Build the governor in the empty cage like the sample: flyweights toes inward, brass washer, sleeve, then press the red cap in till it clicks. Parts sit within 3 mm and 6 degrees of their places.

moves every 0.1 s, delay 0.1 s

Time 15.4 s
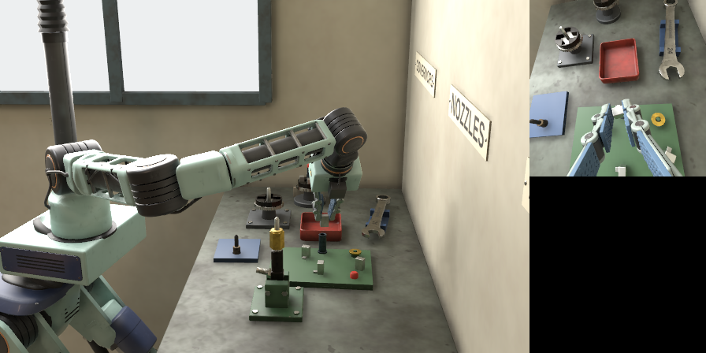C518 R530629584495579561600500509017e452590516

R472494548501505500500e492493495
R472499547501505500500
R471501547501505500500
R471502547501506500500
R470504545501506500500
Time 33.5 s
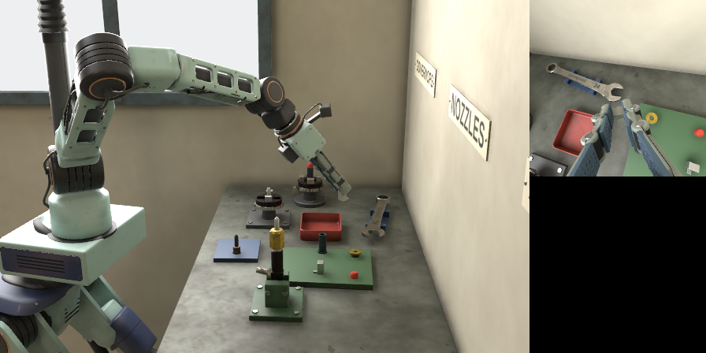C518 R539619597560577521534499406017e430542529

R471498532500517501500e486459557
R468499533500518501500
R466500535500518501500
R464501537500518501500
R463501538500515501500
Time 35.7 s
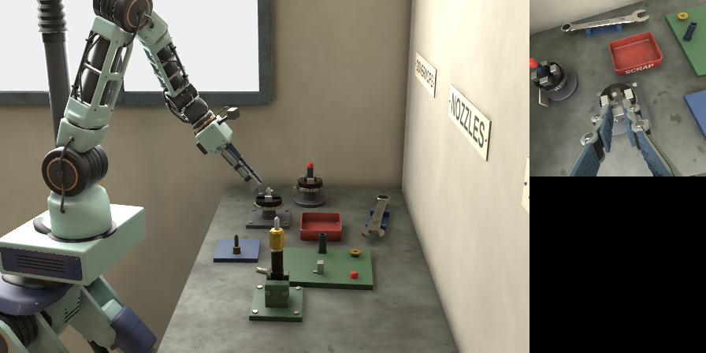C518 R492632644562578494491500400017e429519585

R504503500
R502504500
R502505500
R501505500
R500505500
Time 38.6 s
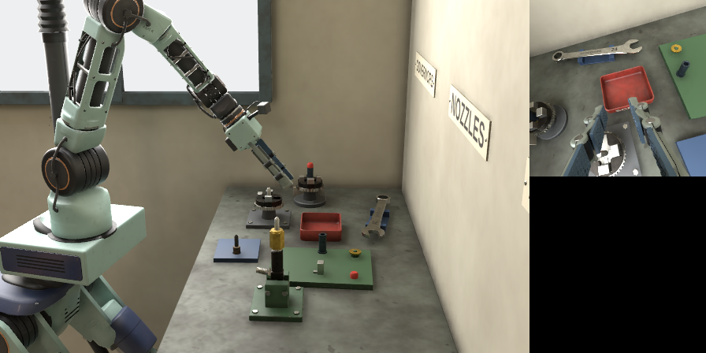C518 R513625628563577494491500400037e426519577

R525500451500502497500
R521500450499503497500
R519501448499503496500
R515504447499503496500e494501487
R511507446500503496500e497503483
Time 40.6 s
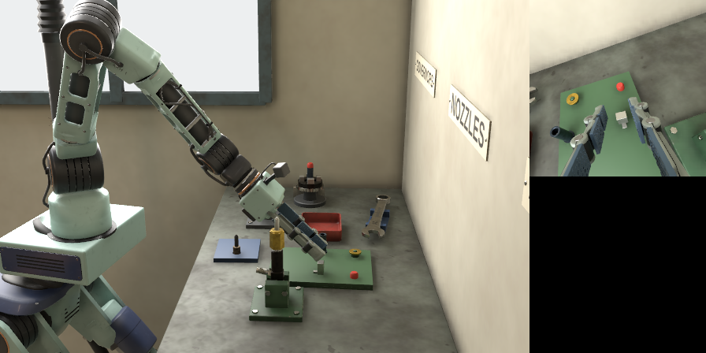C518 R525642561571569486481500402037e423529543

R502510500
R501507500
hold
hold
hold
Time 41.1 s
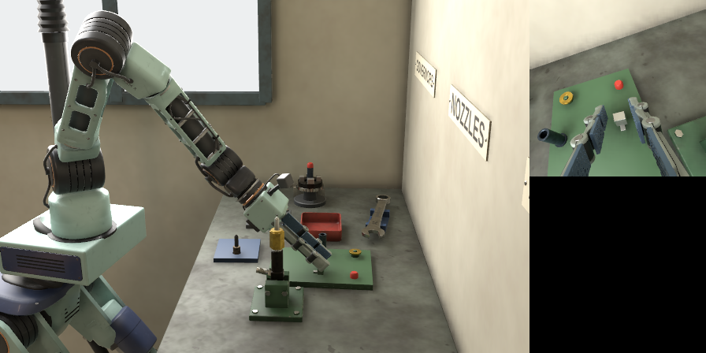C518 R527647561572568485481499402037e428533538

R500500500500500500463
hold
hold
hold
hold
hold
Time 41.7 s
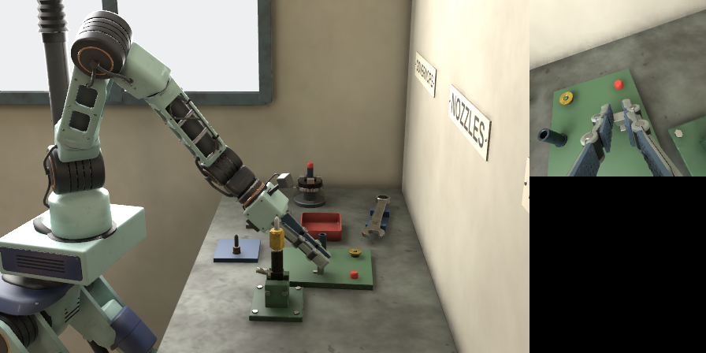C518 R527647561572568485481499402017e428533538

R500494501
R500484501
R504474507
R511468518
R515470530
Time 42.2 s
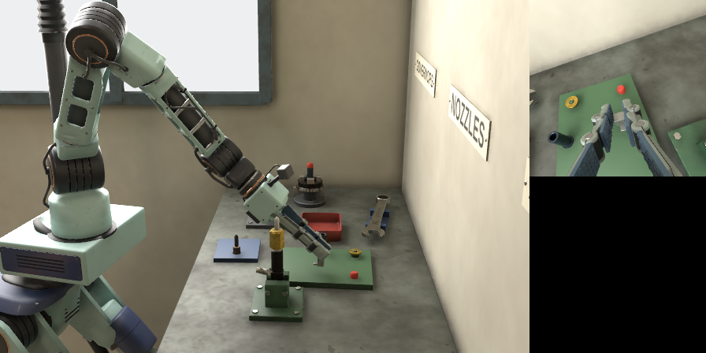C518 R527640562572568485481499402017e424528544

R515477540500501499500
R510485546500500498500
R501491550500499499500
R491494551500498500500e508498517
R486496551e506498516
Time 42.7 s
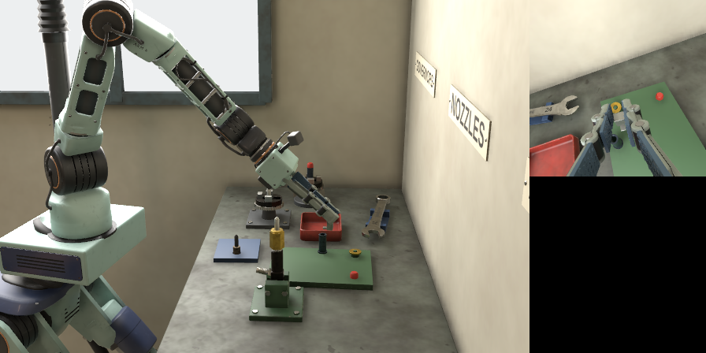C518 R533629584573567485481499402017e427522561

R483498550501498501500e506499516
R482499549501497501500e507499515
R481499548e508500515
R479500548500497500500e510502515
R478501548500497501500
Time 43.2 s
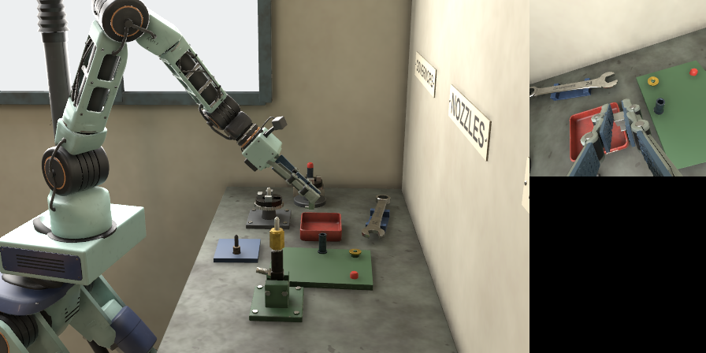C518 R524628611573568488484500401017e431522570

R478502548501497501500
R478503546
R477505543501498500500
R478507535
R482509521500498501500
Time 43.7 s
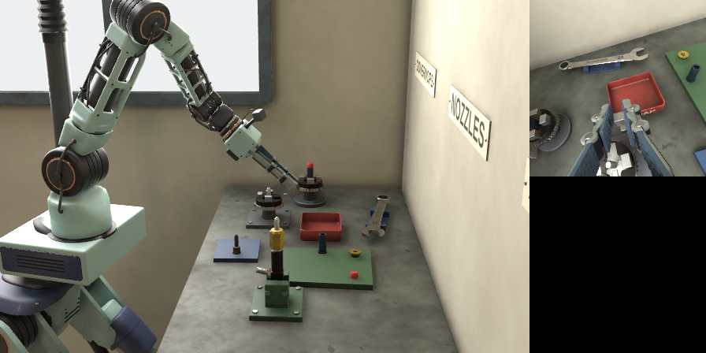C518 R512629637573568492489500401017e439524580

R489508510
R495504503
hold
hold
hold
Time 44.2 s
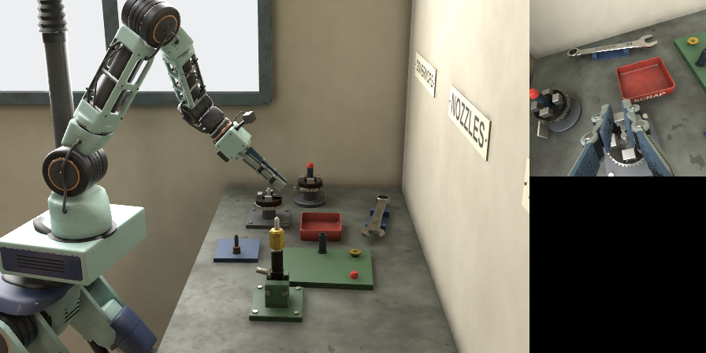C518 R507632643572569493490500400017e443526583

hold
R499501500
R498502500
R497503500500500499500
R498504500
R499505501
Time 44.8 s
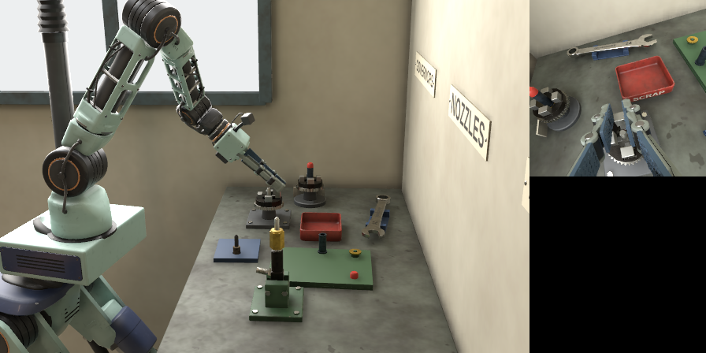C518 R506633643573568493490500400017e443526584

R500505501
R500505500
R500505500e507504499
R500505500
R500504500
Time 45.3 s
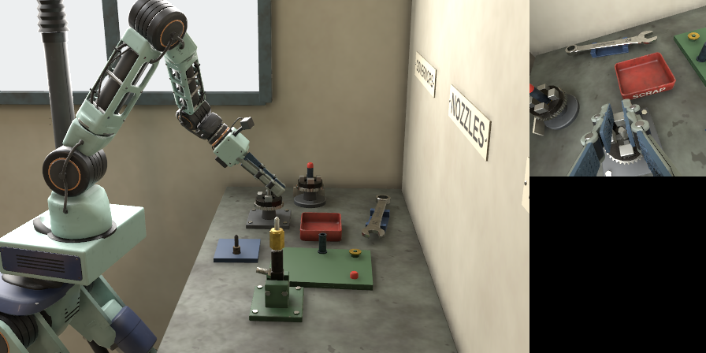C518 R506636643573568493490500400017e446528585

R499503500
hold
R500501500
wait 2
R500501500500500500528
hold
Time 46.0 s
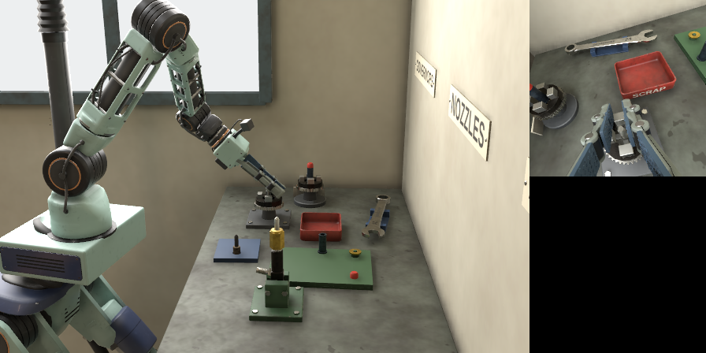C518 R506637643573568493490500400017e447529585

hold
hold
R500500500
hold
hold
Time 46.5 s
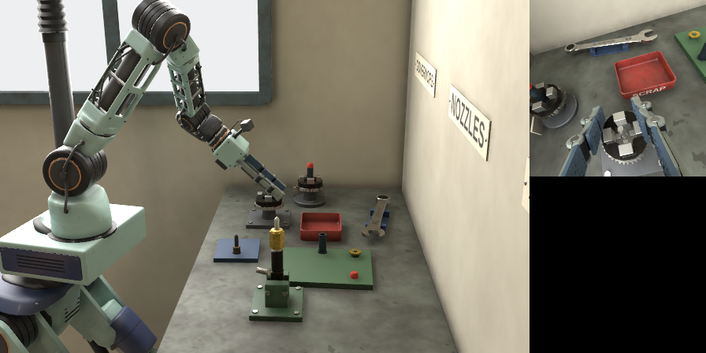C518 R506637643573568493490500400045e447529585

hold
R500489500
R501477499
R507467497500496501500
R516462493500493502500e459480479
R527465487500490501500e464486476
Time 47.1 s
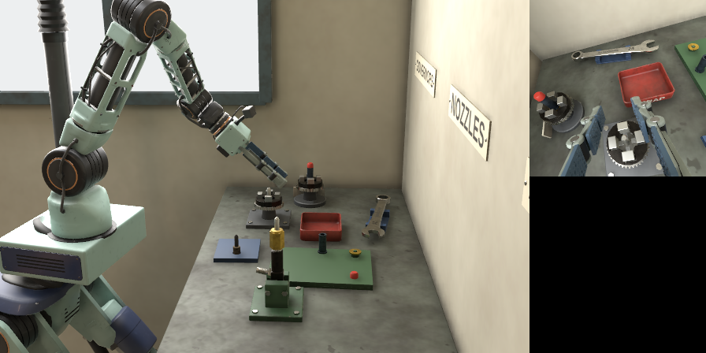C518 R508626642573569496494500400045e438523582

R536471483500488501500e474492475
R539479478500487501500e486499472
R539485473500486501500
R535490470500486501500
R530492469500487501500
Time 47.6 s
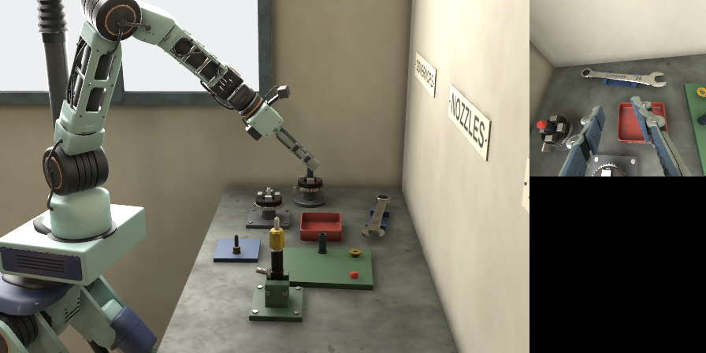C518 R527614630570571512517500401045e427521567

R526495469499488501500
R524497469499489501500
R521499471499489501500
R520501469499488501500
R519505467499488501500
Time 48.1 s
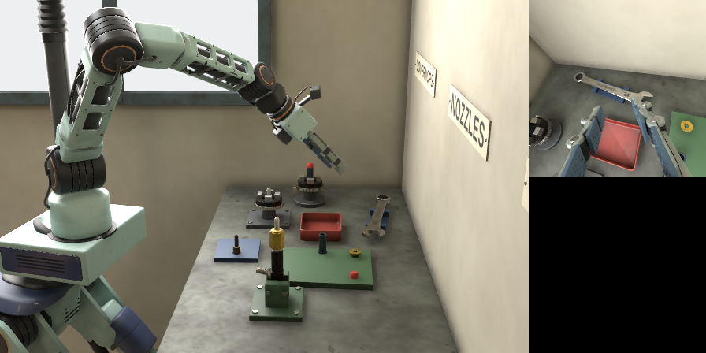C518 R540612613563573526538500408045e432532543

R518510465499488501500
R515516464499487501500
R513524461499486501500
R509531462498486501500
R504536465498487502500
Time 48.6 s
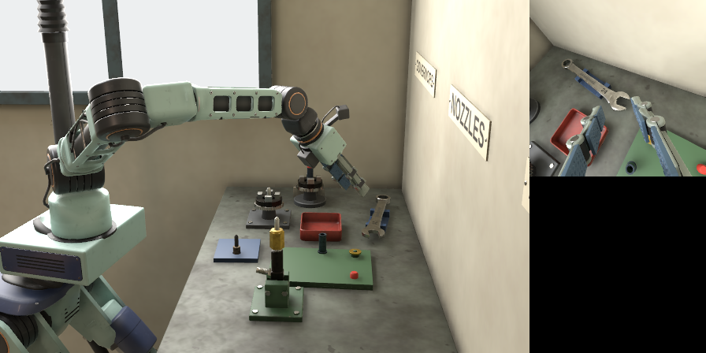C518 R548621593553575540559500420045e437558519

R499538470498488502500
R497537474497490501500
R496531481498492501500
R497522487498495501500
R498511493
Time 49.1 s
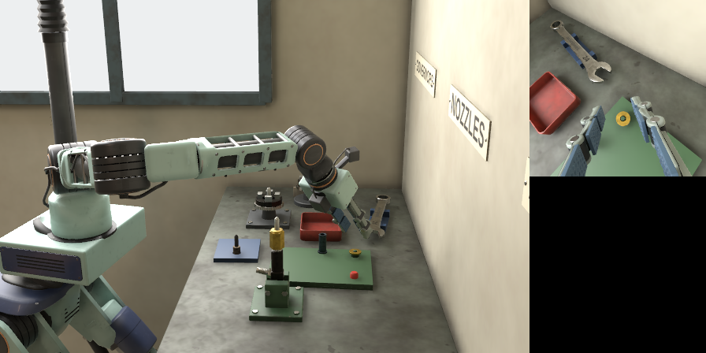C518 R547639579542578547574500433045e438580509

hold
R500500500500500500500
hold
hold
hold
R501507503
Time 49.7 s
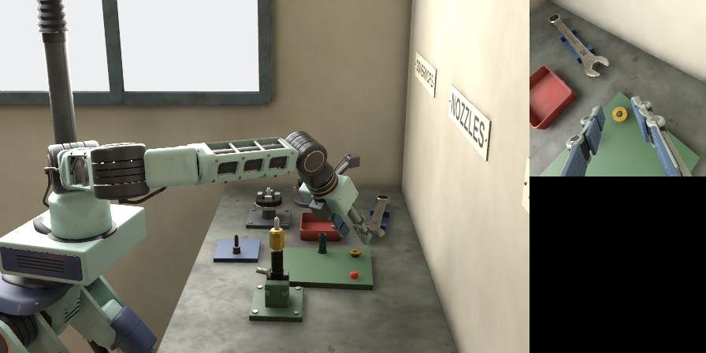C518 R547641578542578546575500433045e438582508

R503515506
R503517506
R501514504
R500511502
R501507501
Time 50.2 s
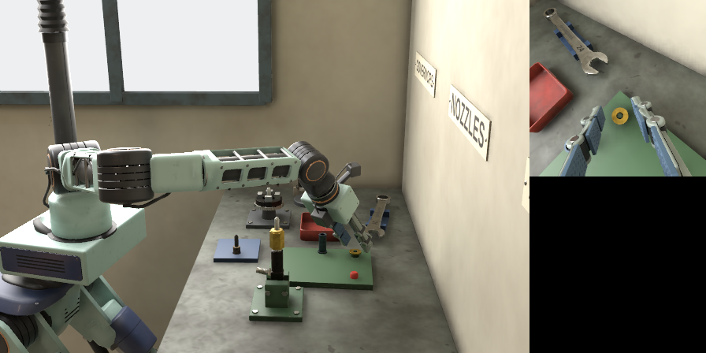C518 R548647580542578546574500433045e440584509

R500503500
hold
hold
hold
R500500500500499500460
R500500500500499500460
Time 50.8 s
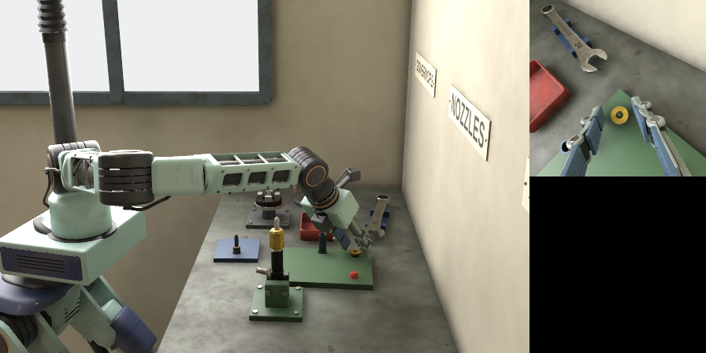C518 R548649581542578546574500433045e440585509

R500500500501500500460
R500500500500500500462
R500500500500500500500
hold
R500494500
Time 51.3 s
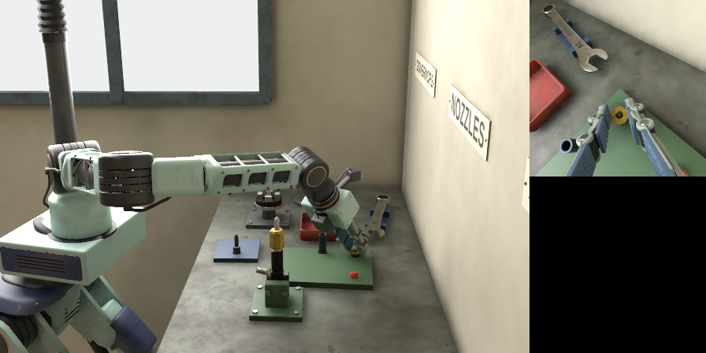C518 R548649581541578547575500434026e440586509

R501482501
R506471506500501500500e504489505
R515464516501502499500
R521464527502503498500
R520469536502503498500
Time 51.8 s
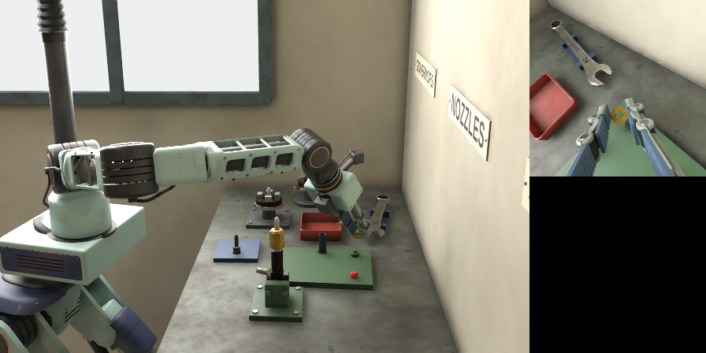C518 R551638584542577547574500433026e443581511

R507476541501504499500
R487484543501504499500
R470490541500504499500
R461495538500503500500
R457498536500503501500
